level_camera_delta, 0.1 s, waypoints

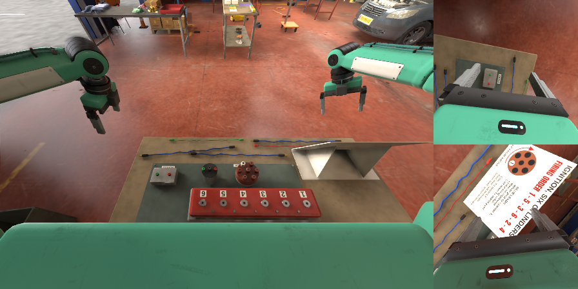R 530 402 492, 35 86 -38, 75 -50 -43, 110. L -386 358 388, -30 95 -3, -1 3 100, 110. Base. Head 0 53. Camera 708, 0 80 60, 100 0 0

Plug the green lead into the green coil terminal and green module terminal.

R494504501500500500500 L502504503 B500500500 E499499
